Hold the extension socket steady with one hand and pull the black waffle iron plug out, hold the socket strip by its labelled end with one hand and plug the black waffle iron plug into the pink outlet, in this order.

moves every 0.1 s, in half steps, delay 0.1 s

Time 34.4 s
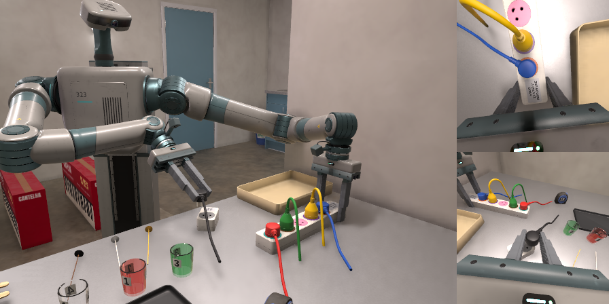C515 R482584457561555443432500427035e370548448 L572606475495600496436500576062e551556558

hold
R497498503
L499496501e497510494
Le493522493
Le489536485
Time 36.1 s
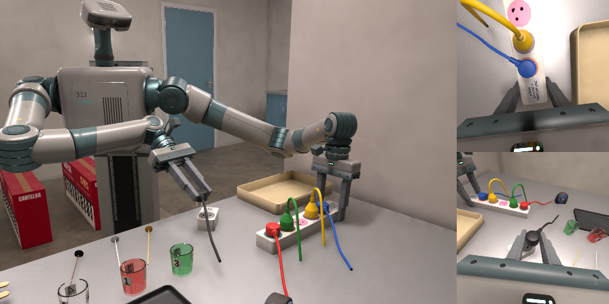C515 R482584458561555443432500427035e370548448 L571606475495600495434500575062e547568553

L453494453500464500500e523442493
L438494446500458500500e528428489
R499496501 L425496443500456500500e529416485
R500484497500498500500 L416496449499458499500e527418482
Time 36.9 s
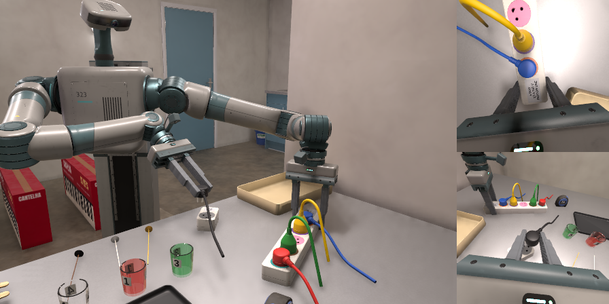C515 R483579456563555445434500425035e369546448 L551606461498600494410501543062e553551549

R521392470500480500500e477426480 L397496496500476500500
R527394465499476499500e477428483 L396496507501478501500
R535406458499470499500e473434484 L397496517501480501500
R547428453499464499500e468450485 L401496527501482501500
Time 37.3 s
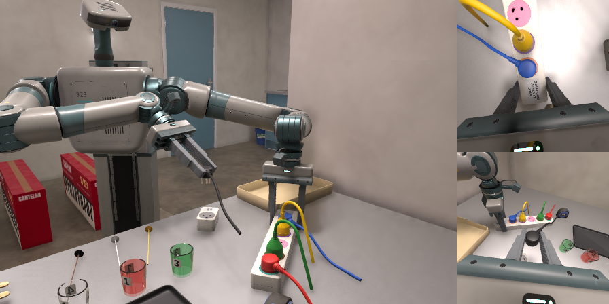C515 R487561450569555453444500417035e365533444 L534606459499600493404501527062e554548546

R555452448501458499500 L404496537500484500500
R564480445501456499500 L407496546501486501500
R570506446500456497500 L412496549501488501500
R571528450499464496500 L427498544501490501500
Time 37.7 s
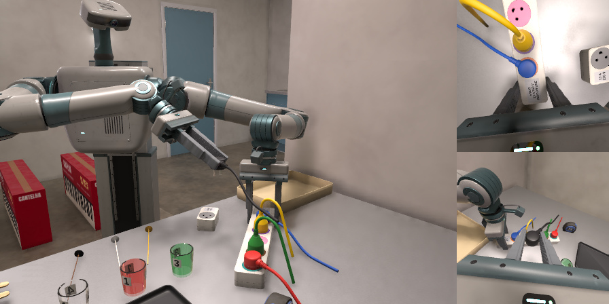C515 R497557441578556470464500407035e362528443 L519606465500600494402501518062e554549546

R568542456499472496500 L444498537
R554544465 L466498525500496500500
R540538475499492499500
R523526487 L493498507500500500500
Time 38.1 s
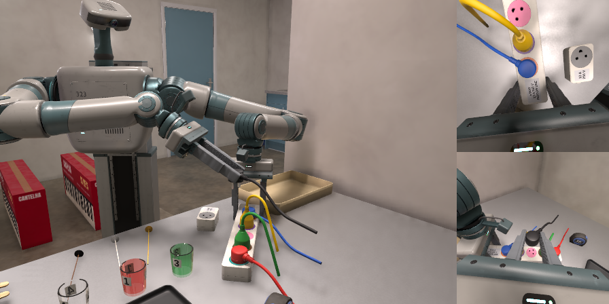C515 R506562435582554480476500403035e365530444 L512606469500600494401501515062e553551547

hold
hold
hold
hold
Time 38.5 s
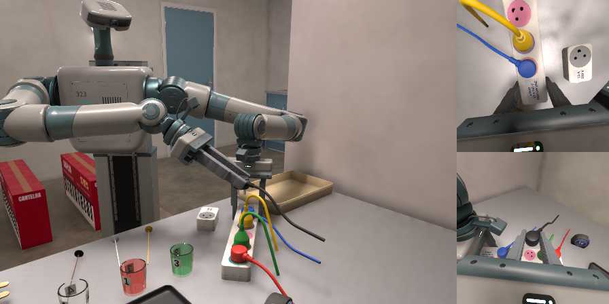C515 R509565434582554480476500403035e368532445 L512606470499600494401500514062e553551547

hold
hold
R498496504
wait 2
R499508501
R501524499500498500500
R506548495
R509568492500498500500e514536509
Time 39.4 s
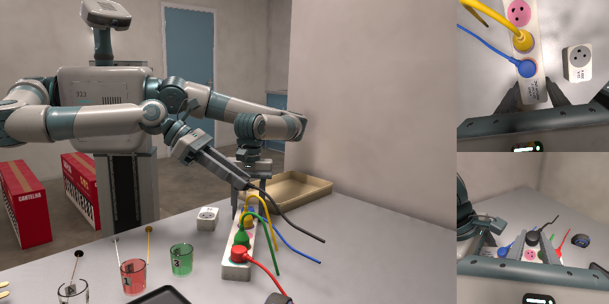C515 R509566434582554480476500403035e368533445 L512606470499600494401500514062e553551547

R507582493500498500500
R503588497
R500582500
R497570503
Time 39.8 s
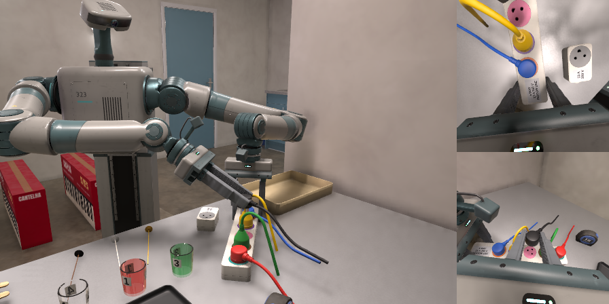C515 R510578433582555481478500403035e370539447 L512606470499600494401500514062e553552547

R497550503
R497534503
hold
R497506503
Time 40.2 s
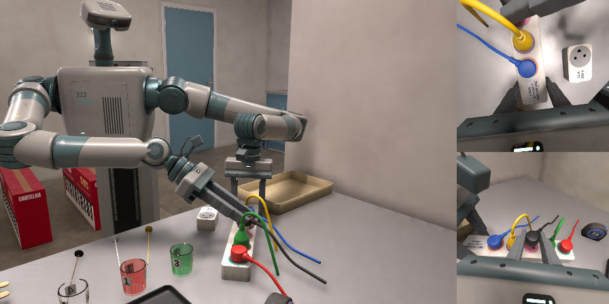C515 R510588433582555481478500403035e370546448 L512606470499600494401500514062e553552547

hold
hold
hold
R499504501
R497510500
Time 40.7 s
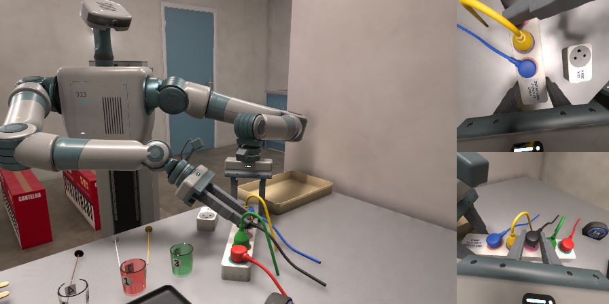C515 R510589433582555481478500403035e370547448 L512606470499600494401500514062e553552547

R497516500
R497518500
R497522500
R499528501
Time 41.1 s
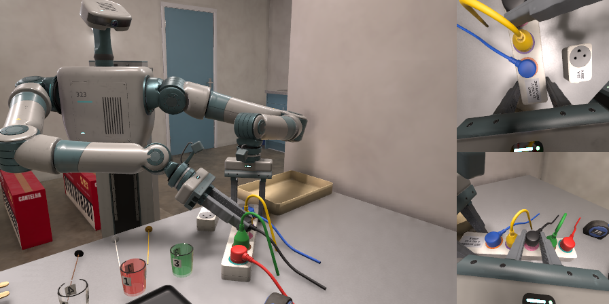C515 R510592432582554482478500402035e370549449 L512606470499600494401500514062e553552547

R499536501
R499540501
R497542500
R497548500e511518509
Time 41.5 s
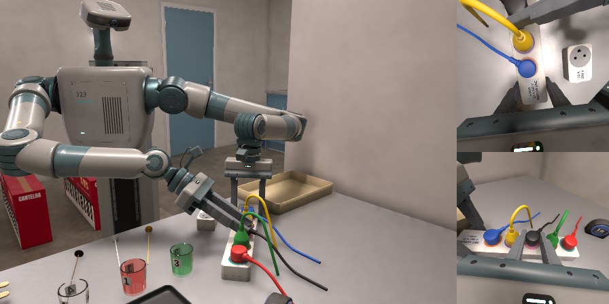C515 R510594432583553481478500402035e370552449 L512606470499600494401500514062e553552547

R497546500
hold
R497524500
R497512500
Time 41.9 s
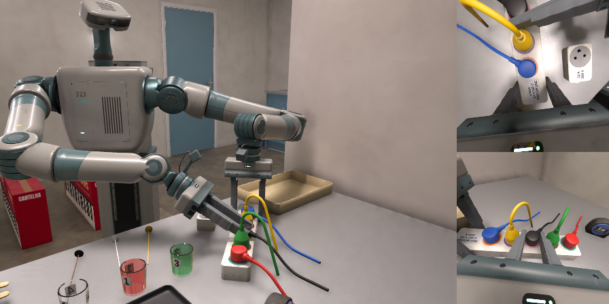C515 R510596432584551481478500402035e370553450 L512606470499600494401500514062e553552547

R499504501
R499496501
hold
hold
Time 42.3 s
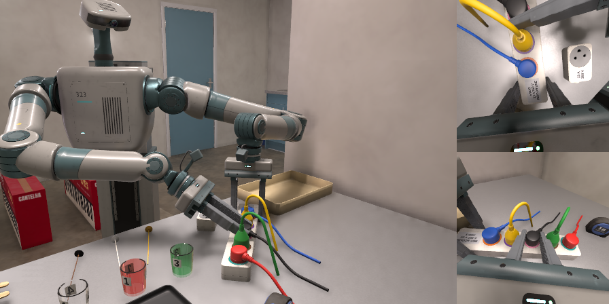C515 R510596432582553482478500402035e370552449 L512606470499600494401500514062e553552547

hold
hold
hold
R497494503500500500510
R497494503500500500506
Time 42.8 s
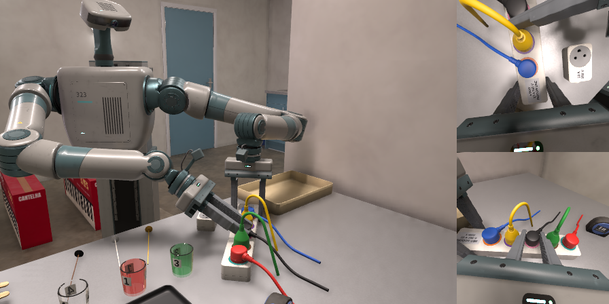C515 R510596432582555482478500402035e370551449 L512606470499600494401500514062e553552547

hold
hold
R493494504
R486484505
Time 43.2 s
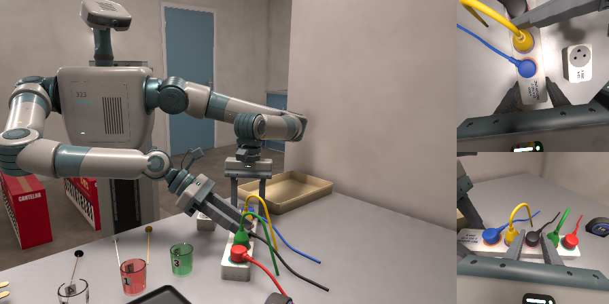C515 R510595432582555482478500402041e370550449 L512606470499600494401500514062e553552547

R470466508
R451448511
R431432516e438464470 L503496497
R415420519e421456466 L515496489500504497500
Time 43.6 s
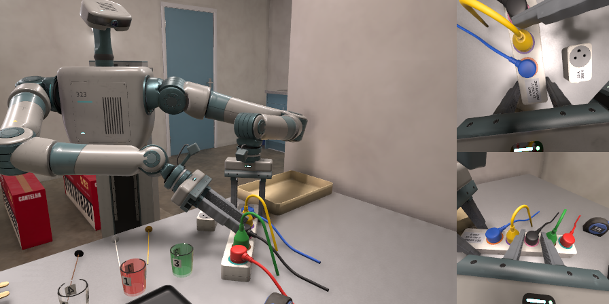C515 R506590433582555481478500403041e364548446 L512606470499600494401500515062e553552547

R404412522e413450465 L534496475500506497500
R397410523e407448468 L555496462501508499500
R404414522 L573496453500510500500
R418430520 L586496452500510497500
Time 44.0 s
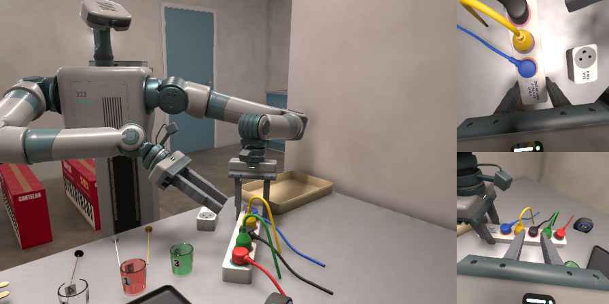C515 R493579436582554481477500403041e353543442 L516606466499600494402500518062e554550546

R441448515 L595496456500514497500
L600496464500516497500
L603496475499520499500
L606496483499524499500
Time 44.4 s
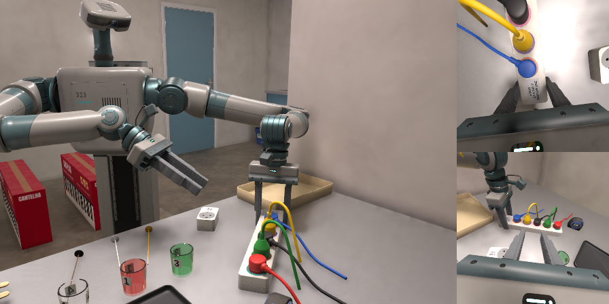C515 R482569438582555481478500403041e343537439 L532606458498600494404500528062e555546545

L605496492499528499500
L605496497500532497500
L606496504500534497500
L607496509499538499500
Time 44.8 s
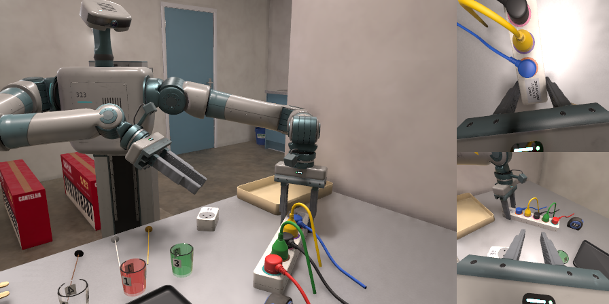C515 R482569438582555482478500403041e343537439 L547606456497600494409500541062e555546545

L605496516499540499500
L604496520499542499500
L604496523499542499500
L602496527500542497500
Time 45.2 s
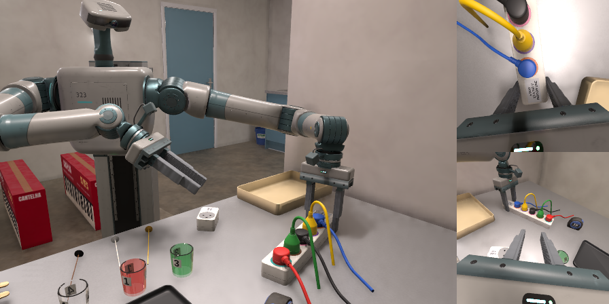C515 R482569438582555482478500402041e343537439 L566606458496600495422500563062e555546546

L591496526500536497500
L572496524500530497500
L550496517500520497518
L528496510500512497500
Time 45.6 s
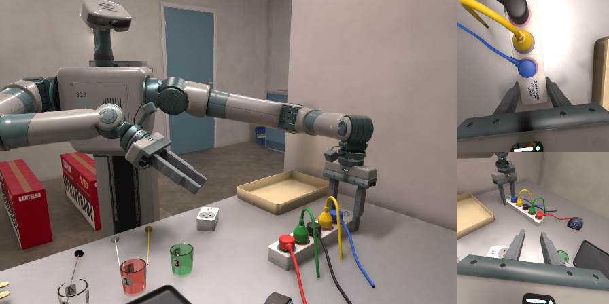C515 R482569438582555482478500402041e343537439 L578606462495600495435500576062e555544546

L511498506
hold
L498492504
L497478503
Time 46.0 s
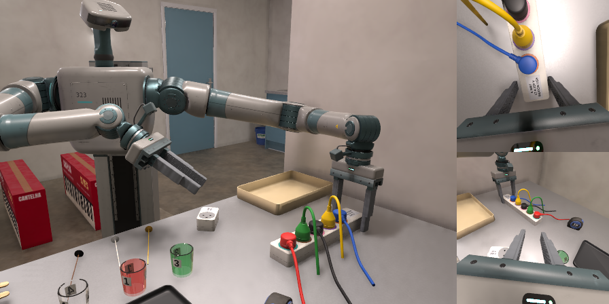C515 R482569438582555482478500402041e343537439 L582606463495600496439500579080e555543545

L497456503
L497434503
L497416500
L496402496
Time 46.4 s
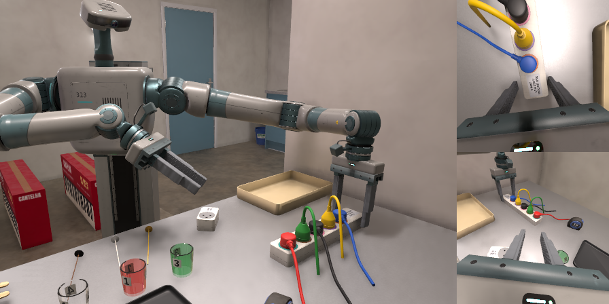C515 R482569438582555482478500402041e343537439 L582600463496600496439501579080e555541545

L496400493
L498410491
L497434494
hold
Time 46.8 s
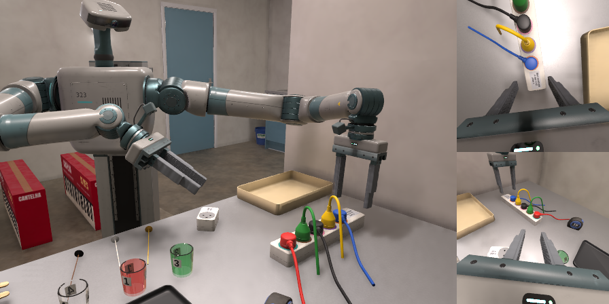C515 R482569438582555482478500402041e343537439 L582587461496600496439501579080e556536543

L497482503
hold
hold
hold
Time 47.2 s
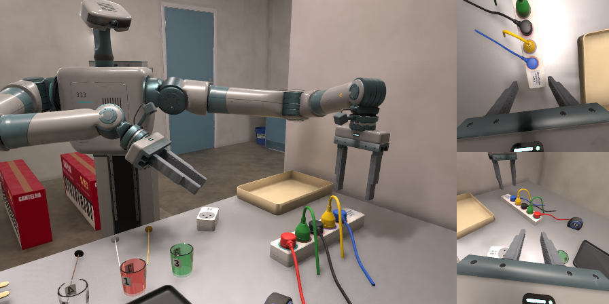C515 R482569438582555482478500402041e343537439 L582583461496600496439501579080e556533542

L494516505503500497500
L491540508505498493500
L488568511509496489500
L487586512511496488500
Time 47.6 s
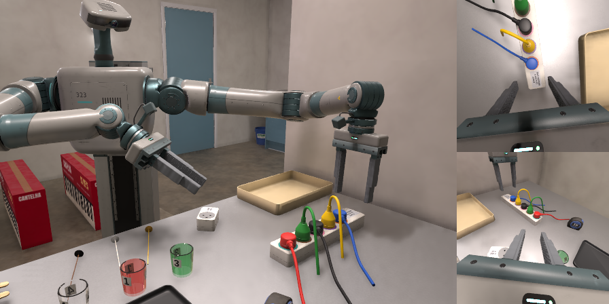C515 R482569438582555482478500402041e343537439 L581588461498600498438500579080e556534543

L488590511511496488500
L490584509
L494570508503498495500
L495556507e500494500
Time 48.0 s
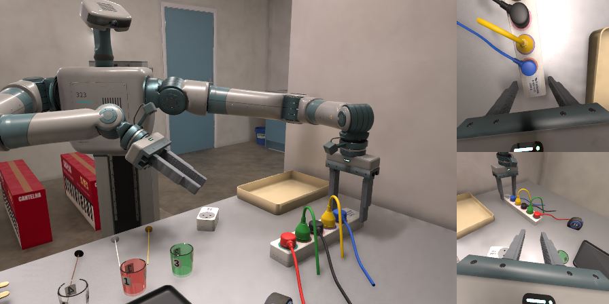C515 R482569438582555482478500402041e343537439 L580601462503600503437500578080e556535543

L497534505
hold
hold
L497498503500500500460
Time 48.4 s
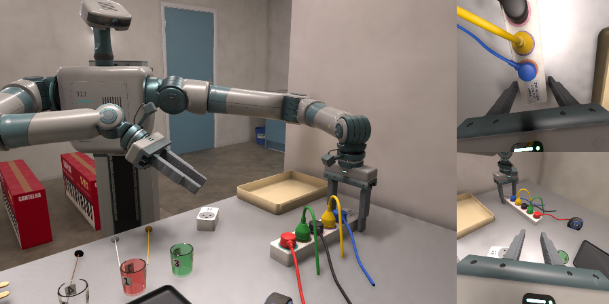C515 R482569438582555482478500402041e343537439 L580606462504600503437500577080e556535543

L497498503500500500460
L497496503500500500460
L498496504500500500490
L497496505500500500490
L494496514500502500490
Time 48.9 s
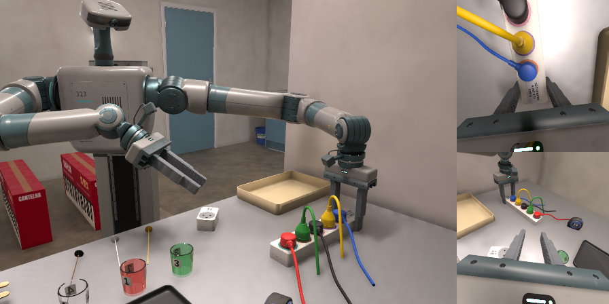C515 R482569438582555482478500402041e343537439 L580606462504600503437500577062e556535543

L490496528500504500500
L488496538500506500500
L486496542500506500518
L488496532500504500500
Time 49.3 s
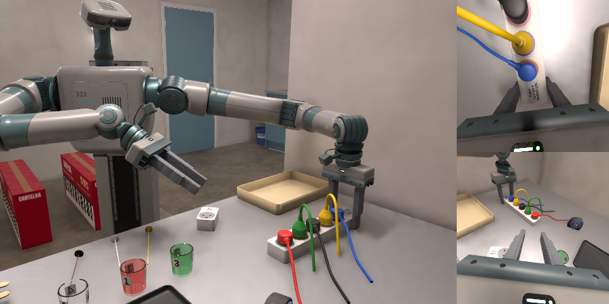C515 R482569438582555482478500402041e343537439 L579606466504600503438500579076e555541546

L493494519
L495476510
L498450504
L497416497
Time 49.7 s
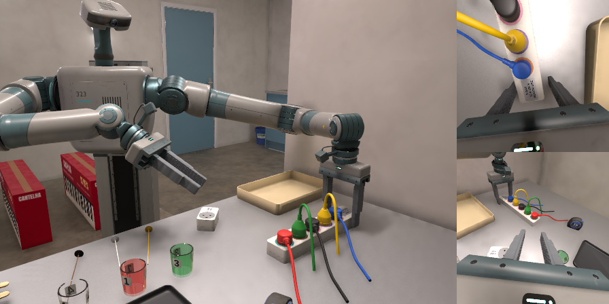C515 R482569438582555482478500402041e343537439 L578605468504600503439500579080e555546549

L496390490
L497384484
L497394481
L498426486
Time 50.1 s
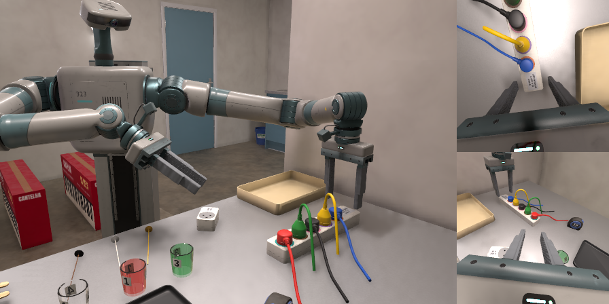C515 R482569438582555482478500402041e343537439 L578587466504600503439500579080e556538545

hold
hold
hold
hold
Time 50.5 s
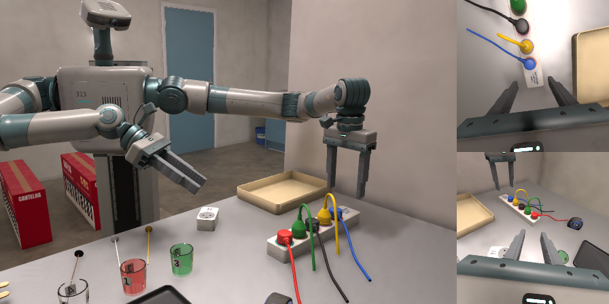C515 R482569438582555482478500402041e343537439 L578583465504600503439500579080e556534544

L497496503
hold
hold
hold
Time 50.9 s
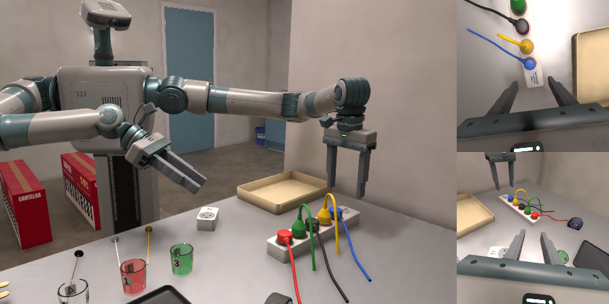C515 R482569438582555482478500402041e343537439 L578583465504600503439500579080e556534544

hold
hold
hold
hold
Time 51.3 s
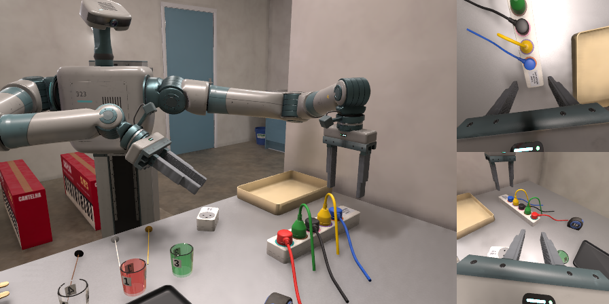C515 R482569438582555482478500402041e343537439 L578583465504600503439500579080e556534544

done
